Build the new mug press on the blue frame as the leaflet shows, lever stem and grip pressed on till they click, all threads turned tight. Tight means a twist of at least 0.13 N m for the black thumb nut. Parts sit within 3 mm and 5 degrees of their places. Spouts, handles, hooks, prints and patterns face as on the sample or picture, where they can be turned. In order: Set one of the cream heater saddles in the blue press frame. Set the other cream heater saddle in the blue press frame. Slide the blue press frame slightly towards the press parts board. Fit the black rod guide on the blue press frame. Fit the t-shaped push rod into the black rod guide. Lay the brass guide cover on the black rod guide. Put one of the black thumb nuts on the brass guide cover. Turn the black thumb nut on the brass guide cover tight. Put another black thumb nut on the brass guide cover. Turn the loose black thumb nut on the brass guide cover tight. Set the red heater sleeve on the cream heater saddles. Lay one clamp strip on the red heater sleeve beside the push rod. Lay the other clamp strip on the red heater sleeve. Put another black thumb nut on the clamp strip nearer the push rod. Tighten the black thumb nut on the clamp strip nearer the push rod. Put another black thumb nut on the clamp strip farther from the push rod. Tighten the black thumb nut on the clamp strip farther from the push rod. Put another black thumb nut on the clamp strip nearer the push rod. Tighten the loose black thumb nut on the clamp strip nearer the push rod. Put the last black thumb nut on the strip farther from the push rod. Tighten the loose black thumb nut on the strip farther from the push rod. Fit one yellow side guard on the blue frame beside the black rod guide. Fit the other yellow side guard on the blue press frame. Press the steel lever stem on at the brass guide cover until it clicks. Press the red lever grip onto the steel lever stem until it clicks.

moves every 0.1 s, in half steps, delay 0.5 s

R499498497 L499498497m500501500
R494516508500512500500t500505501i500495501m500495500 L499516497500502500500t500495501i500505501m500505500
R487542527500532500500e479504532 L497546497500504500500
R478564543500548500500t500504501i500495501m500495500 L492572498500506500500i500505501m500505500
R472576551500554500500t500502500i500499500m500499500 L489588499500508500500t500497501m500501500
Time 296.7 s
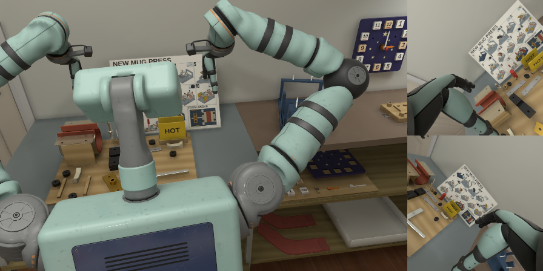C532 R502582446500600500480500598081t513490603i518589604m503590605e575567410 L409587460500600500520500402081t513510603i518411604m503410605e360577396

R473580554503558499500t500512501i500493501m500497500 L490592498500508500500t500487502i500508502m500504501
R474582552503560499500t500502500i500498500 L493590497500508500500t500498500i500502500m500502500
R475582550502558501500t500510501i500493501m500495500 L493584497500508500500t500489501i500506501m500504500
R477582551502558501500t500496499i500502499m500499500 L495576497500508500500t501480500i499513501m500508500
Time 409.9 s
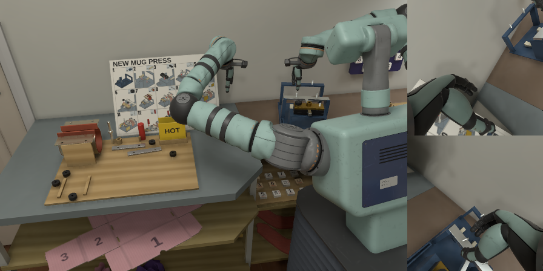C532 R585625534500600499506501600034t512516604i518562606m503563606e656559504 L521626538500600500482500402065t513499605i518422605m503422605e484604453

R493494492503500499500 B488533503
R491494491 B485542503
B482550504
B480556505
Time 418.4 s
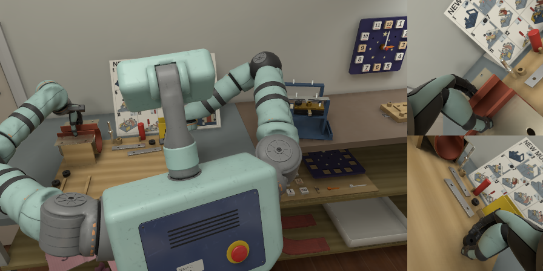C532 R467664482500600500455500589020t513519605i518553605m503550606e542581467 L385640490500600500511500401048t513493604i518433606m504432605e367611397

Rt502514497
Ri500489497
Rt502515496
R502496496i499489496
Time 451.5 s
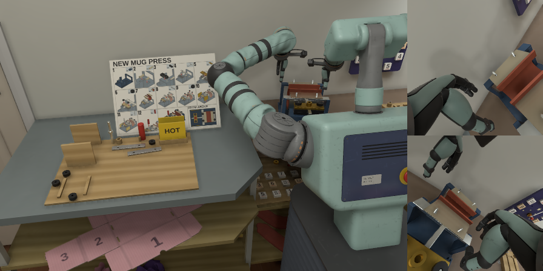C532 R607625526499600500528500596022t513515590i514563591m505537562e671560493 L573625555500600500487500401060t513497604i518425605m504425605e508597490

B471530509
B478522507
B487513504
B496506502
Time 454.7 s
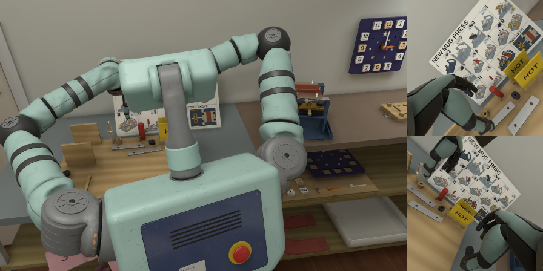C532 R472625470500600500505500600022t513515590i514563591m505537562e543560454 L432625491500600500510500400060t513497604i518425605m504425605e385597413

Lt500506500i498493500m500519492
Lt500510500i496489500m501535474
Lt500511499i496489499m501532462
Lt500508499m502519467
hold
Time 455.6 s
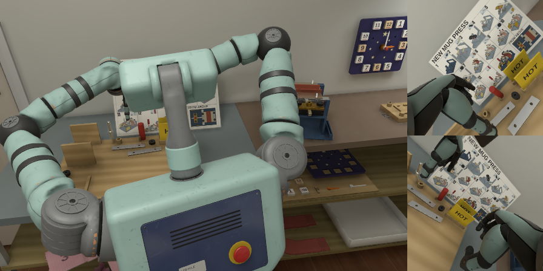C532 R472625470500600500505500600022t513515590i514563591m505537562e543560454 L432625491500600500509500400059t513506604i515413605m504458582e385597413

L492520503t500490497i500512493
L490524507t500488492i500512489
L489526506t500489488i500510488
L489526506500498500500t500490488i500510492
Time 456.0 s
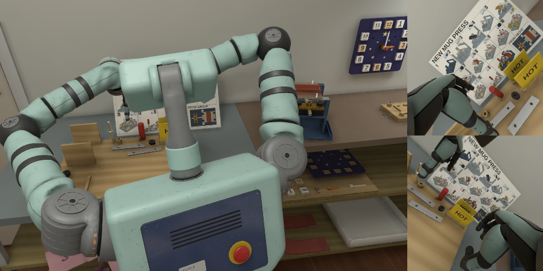C532 R472625470500600500505500600022t513515590i514563591m505537562e543560454 L432625491500600500509500400060t513510603i513413604m505463563e385597413

L489528506t501488492i501510496
L486530507t501489496i501508499
L486532507t501491499
L488534508t500498499i500501499m500500499
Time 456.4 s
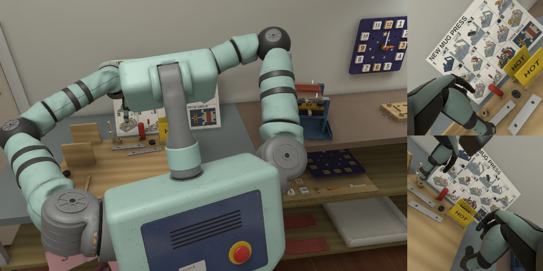C532 R472625470500600500505500600022t513515590i514563591m505537562e543560454 L431629492500600500509500400043t513499602i513426599m505463563e384600413

L491534505502498501500t500497499i501504498m500500497
L492534503t500501500i500501500m500501500
L493536501i500500501m500500501
L496534500t500498500i500503500m500500501
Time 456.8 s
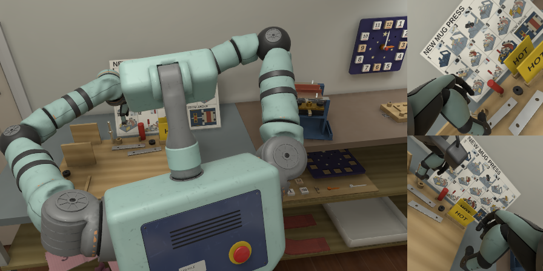C532 R472625470500600500505500600022t513515590i514563591m505537562e543560454 L428636494501600500510500401023t514486591i514438592m505463563e383605413

L497532501t500499500i500499500
L498526499
L501522498
L501520498
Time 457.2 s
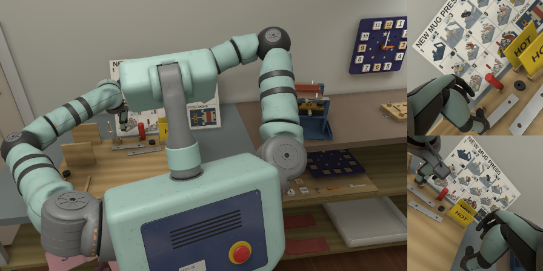C532 R472625470500600500505500600022t513515590i514563591m505537562e543560454 L425645496500600500511500401017t514482590i514441590m505463561e383609413

L501518498
L501510498
hold
hold
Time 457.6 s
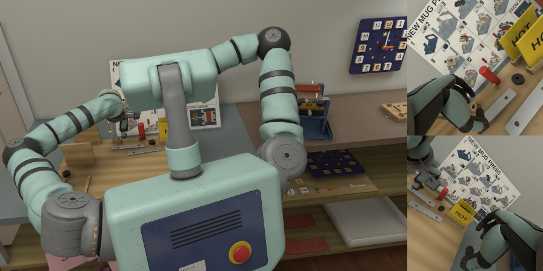C532 R472625470500600500505500600022t513515590i514563591m505537562e543560454 L424653496500600500511500401017t514481590i514441591m505463562e382614413

L502498496
L501510498500498500500
L501522498
L501530498
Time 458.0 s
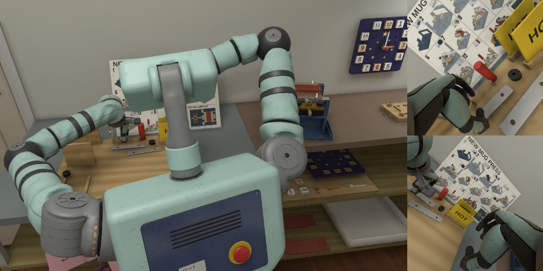C532 R472625470500600500505500600022t513515590i514563591m505537562e543560454 L424657496500600500511500401017t514481590i514440591m505463562e382616413

L501534498
L501530498
L502522496
L503510497
hold
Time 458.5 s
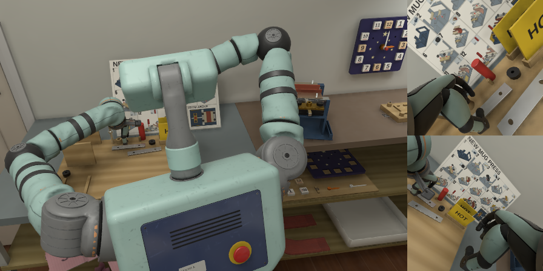C532 R472625470500600500505500600022t513515590i514563591m505537562e543560454 L424660496500600500512500401017t514481590i514440591m505463562e382618413

L501498498
hold
Lt500498500i500502500
Lt501495500i501504500
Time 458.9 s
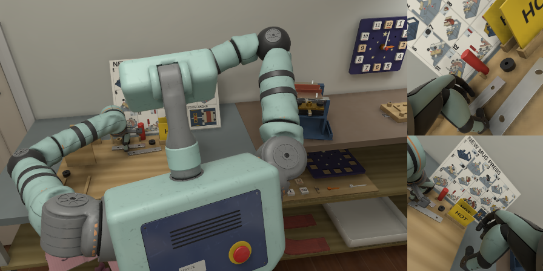C532 R472625470500600500505500600022t513515590i514563591m505537562e543560454 L424667496500600500512500401017t514481590i514440591m505463562e382622412

hold
Li501504500
Li500504500
Lt500498500i500504500
Lt500498500i499500500
Lt500500499i500501499
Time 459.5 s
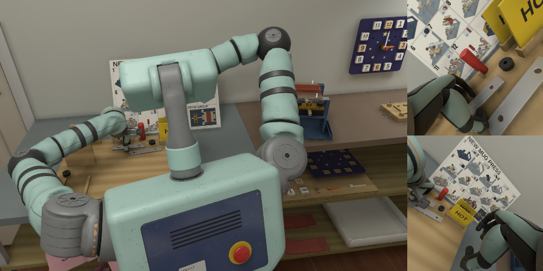C532 R472625470500600500505500600022t513515590i514563591m505537562e543560454 L424667496500600500512500401015t514480590i514441591m505463562e382622413

Lt500497498i500504498m500500498
Lt500495498i501507497m500500497
hold
Lt501493498i501508498m500500497
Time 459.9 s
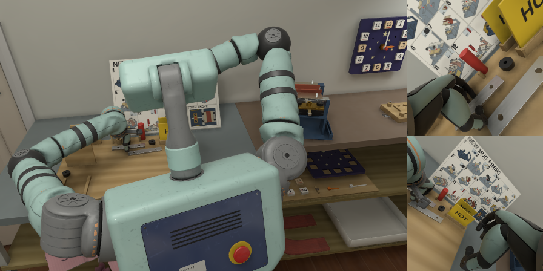C532 R472625470500600500505500600022t513515590i514563591m505537562e543560454 L424667496500600500512500401010t514477590i515446591m505463562e382622412

hold
Lt501495498i501505498m500500497
Li501506498
L501494498t500493497i501507497m500500497
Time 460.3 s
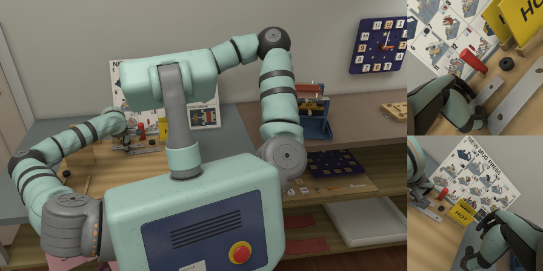C532 R472625470500600500505500600022t513515590i514563591m505537562e543560454 L424667496500600500512500401009t514476590i515446591m505463560e382622412

L501474498
L503448499t500494498i501506497m500500498
L503422499500496500500t500497499i501504498m500499498
L504404500500492500500
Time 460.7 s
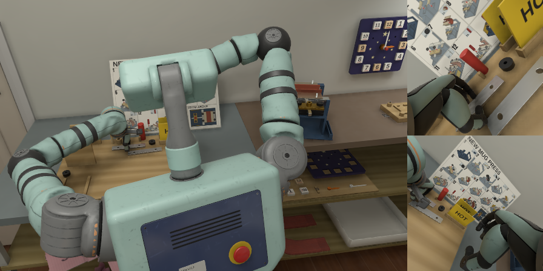C532 R472625470500600500505500600022t513515590i514563591m505537562e543560454 L424667496500600500512500401009t514476590i515447592m505463557e382622412

L509396504500488500500
R497500501 L511398509500482500500t500496498
R476516513500494500500 L514398513499476502500t500495498i500505498
R450534528500488500500 L517400515499474502500i501506497
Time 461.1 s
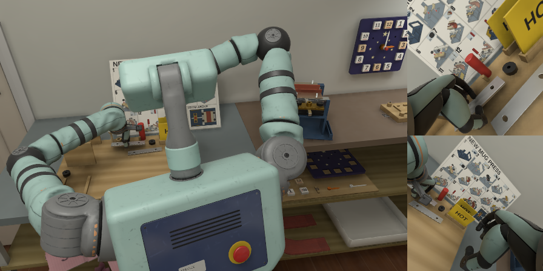C532 R472625470500600500505500600022t513515590i514563591m505537562e543560454 L424662496500600500512500401009t514476590i515446592m505463555e382619413

R432540537500486500500 L516408514500480500500t501494497
R423542544500484500500 L513422510500488500500t501493497i502507497
R418544544502482501500 L507454503i501507497
R422548541501482503500 L503482497t500492497i501508497
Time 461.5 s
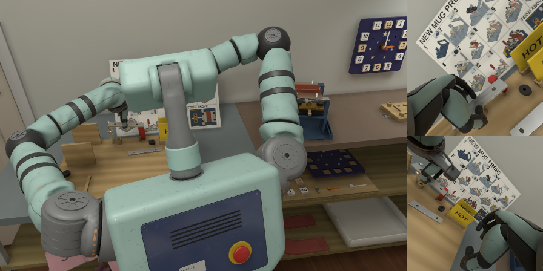C532 R472625470500600500506500600022t513515590i514563591m505537562e543560454 L426640498501600500522500402010t514476591i515447591m505462553e386607415

R432560537501482503500
R445572530501482503500
R466572517501484503500
R486562507501488503500
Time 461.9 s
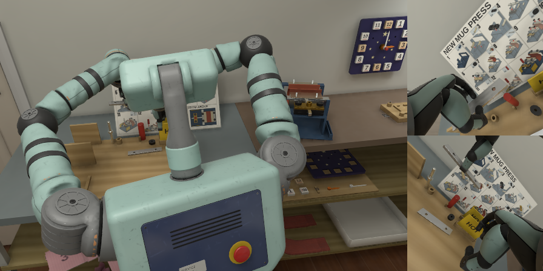C532 R458634479501600499495501600022t513515590i514563591m505537562e531567459 L429621501500600499536499407010t515476591i515447591m505462553e395595420

R497534501
R501510498
R502498496502500501500
hold
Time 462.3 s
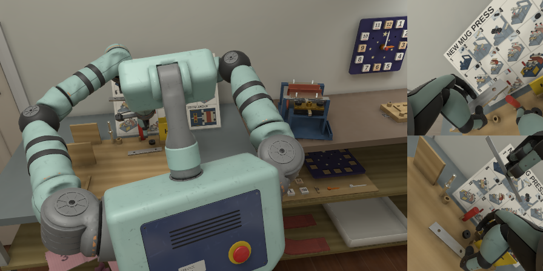C532 R443648488501600499482501598022t513515590i514563591m505537562e519579463 L429619501500600500536500407010t514476591i515447592m505462553e396594420

R501498498 L501498498
R503510499500504500500
R504524500500508500500
R503532497
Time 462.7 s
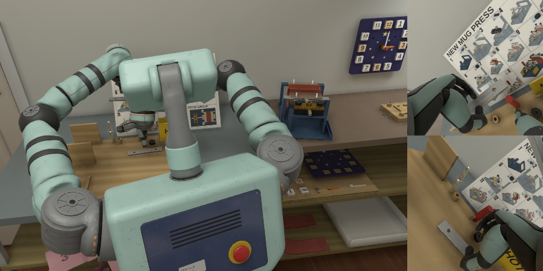C532 R441657489500600499477501597022t513515590i514563591m505537562e517585465 L429619501500600500536500407010t514476591i515447592m505462553e396594420

R503534497
R503528499
R501522498
R501510498
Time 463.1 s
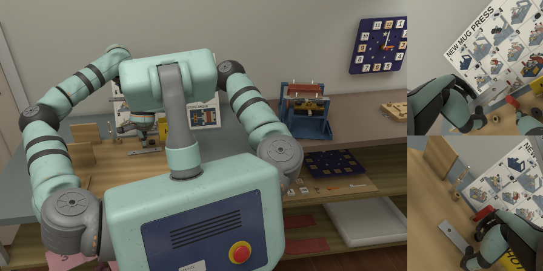C532 R441658489500600500478500598022t513515590i514563591m505537562e516586465 L429619501500600500536500407010t514476591i515447592m505462553e396594420

hold
hold
Rt501502500i500497500
Rt501504500i500495500
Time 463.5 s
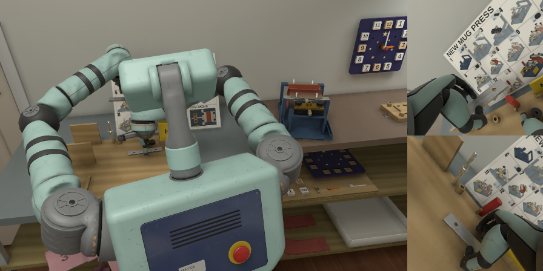C532 R442666489500600500480500598022t513515590i514563591m505537562e515590465 L429619501500600500536500407010t514476591i515447592m505462553e396594420

hold
Rt500504500i500495500
Rt500503500i500495500
hold
Rt500502500i500495500
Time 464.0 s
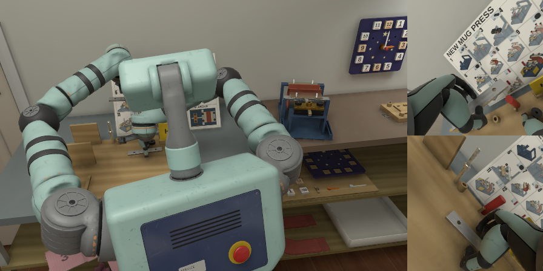C532 R442667489500600500480500598022t513515590i514563591m505537562e514591466 L429619501500600500536500407010t514476591i515447592m505462553e396594420

Rt501503500i501495500
Ri501495500
Rt500500499i500499500
Rt500503499i501497498m500500499
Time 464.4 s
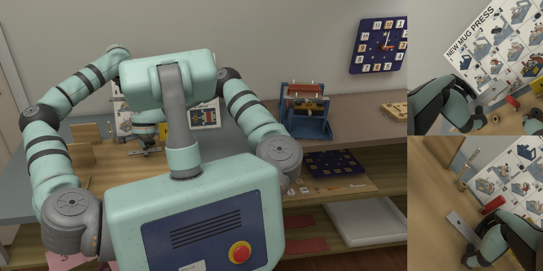C532 R442667489500600500480500598014t514520590i514557591m505537562e514591466 L429619501500600500536500407010t514476591i515447592m505462553e396594420

Rt500506497i501494496m500500497
Rt500507498
Rt500508497i501492496m500500497
Ri501491496m500500497
